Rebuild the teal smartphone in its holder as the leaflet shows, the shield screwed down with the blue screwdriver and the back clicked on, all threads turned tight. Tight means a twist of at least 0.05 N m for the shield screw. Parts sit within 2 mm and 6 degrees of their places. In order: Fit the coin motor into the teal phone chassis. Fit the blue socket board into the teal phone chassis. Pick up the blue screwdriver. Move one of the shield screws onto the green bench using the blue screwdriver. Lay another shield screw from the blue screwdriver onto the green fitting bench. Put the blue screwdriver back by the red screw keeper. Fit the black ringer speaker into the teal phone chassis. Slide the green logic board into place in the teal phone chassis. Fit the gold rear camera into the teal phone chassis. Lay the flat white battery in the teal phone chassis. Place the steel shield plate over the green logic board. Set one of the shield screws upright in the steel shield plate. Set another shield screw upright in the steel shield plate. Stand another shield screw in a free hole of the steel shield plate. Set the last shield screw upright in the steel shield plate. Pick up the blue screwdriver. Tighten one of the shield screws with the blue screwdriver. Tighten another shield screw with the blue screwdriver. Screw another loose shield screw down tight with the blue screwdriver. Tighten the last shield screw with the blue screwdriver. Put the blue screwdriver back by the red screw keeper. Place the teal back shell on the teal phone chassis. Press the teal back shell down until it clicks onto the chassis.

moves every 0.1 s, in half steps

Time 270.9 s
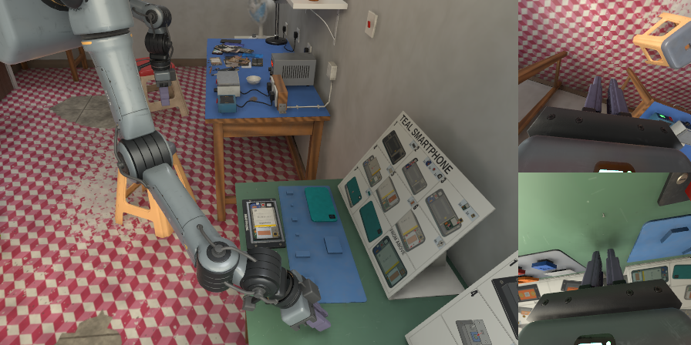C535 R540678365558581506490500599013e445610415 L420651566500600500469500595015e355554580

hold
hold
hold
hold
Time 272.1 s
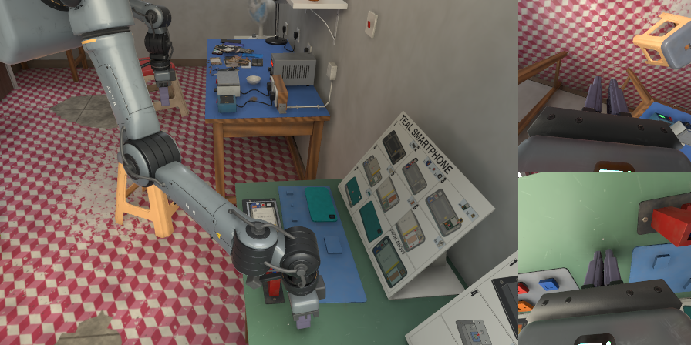C535 R528680366509600501487500599008e450607409 L420651566500600500469500595015e355554580

R478508503498498520500
R490514501
R498510501501500502500
hold
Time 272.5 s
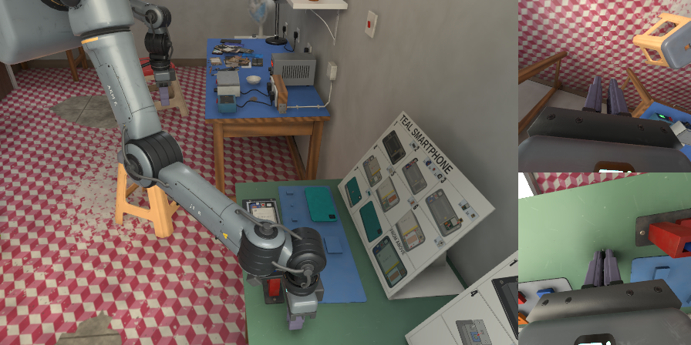C535 R525682366500600500486500599008e451607408 L420651566500600500469500595015e355554580

hold
hold
R498502501
hold
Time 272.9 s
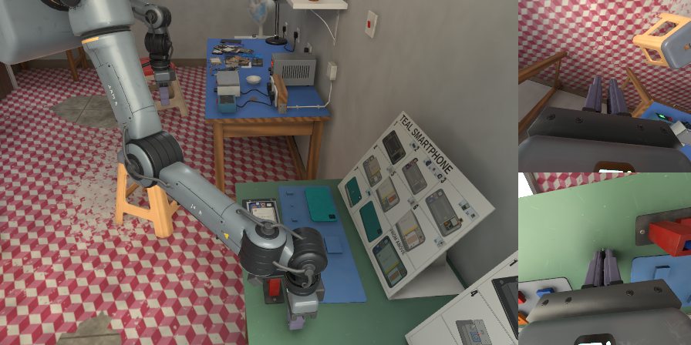C535 R525682366500600500486500599008e452606408 L420651566500600500469500595015e355554580

hold
R499502498
R497504499
hold
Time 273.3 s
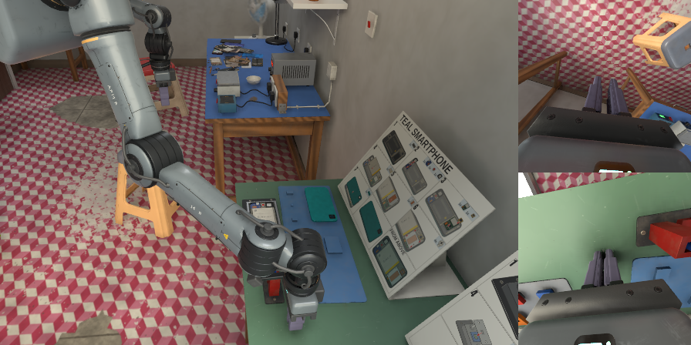C535 R525682366500600500486500599008e451606407 L420651566500600500469500595015e355554580

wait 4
R500502500500500500497
hold
hold
hold
R501502502500500500504
hold
hold
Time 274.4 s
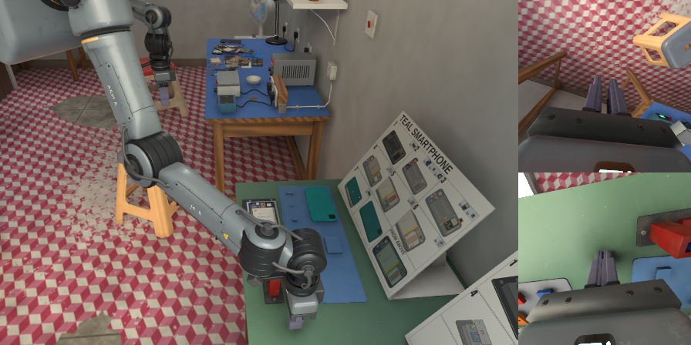C535 R525682366500600500486500599002e451606407 L420651566500600500469500595015e355554580

hold
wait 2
R501492502
R503482501
R511480501
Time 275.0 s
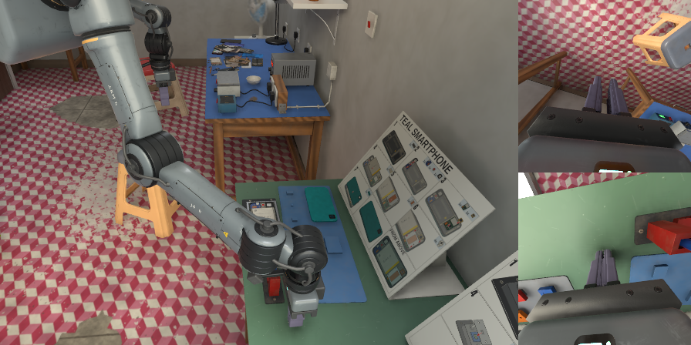C535 R526680366500600500486500599002e451607408 L420651566500600500469500595015e355554580

R518486502
hold
hold
hold
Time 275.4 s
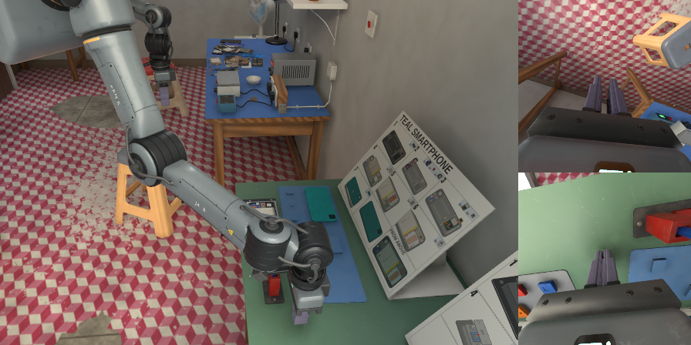C535 R528679367500600500486500599002e453606408 L420651566500600500469500595015e355554580

R500500500
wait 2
R500478500
R501456502
R498446511
